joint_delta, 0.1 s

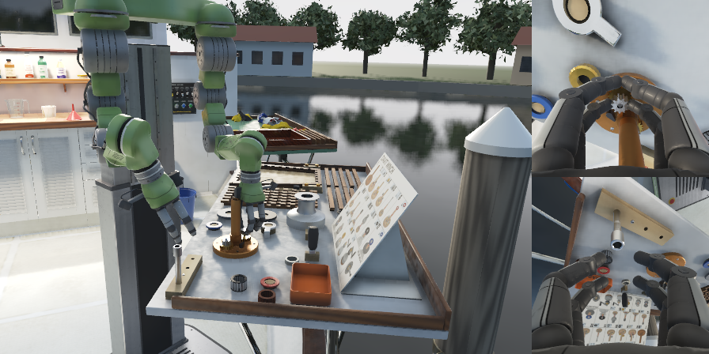R joints 22 -30 72 70 150 142 -45, 443 -234 156, 15 39 -91, -92 40 2, 34, tips 18 -25 146, 18 25 147, -18 25 146, -18 -25 147. L joints -24 -30 54 80 133 129 -42, 375 67 50, 0 0 -100, 95 -32 0, 0, tips 18 7 144, 18 -5 143, -18 -17 147, -18 17 147. Torso joints 847. Base. Camera 1178 -772 549, -64 72 -28, 74 67 2

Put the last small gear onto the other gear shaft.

R500500500500500500500501i500500500m500501500r500499500 L499506484499513481514500t500492497i500512494m500524489r500476489 B500500500
